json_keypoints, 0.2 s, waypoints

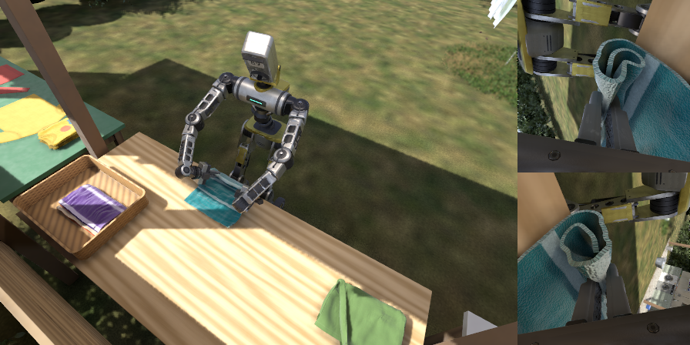R 424 -45 847, -74 40 -55, -59 1 80, 7. L 430 147 847, -76 -32 -57, 60 -1 -80, 7. Base. Camera 1137 570 1936, -59 -30 -75, -51 86 6
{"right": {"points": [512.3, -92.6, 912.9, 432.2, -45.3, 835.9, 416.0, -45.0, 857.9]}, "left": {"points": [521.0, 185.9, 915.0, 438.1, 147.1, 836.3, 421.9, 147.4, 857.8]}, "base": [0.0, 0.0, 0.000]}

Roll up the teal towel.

{"right": {"points": [511.2, -93.0, 909.8, 430.6, -45.6, 833.5, 415.1, -45.2, 854.5]}, "left": {"points": [520.3, 185.6, 911.5, 435.9, 147.0, 834.4, 421.2, 147.3, 854.3]}}
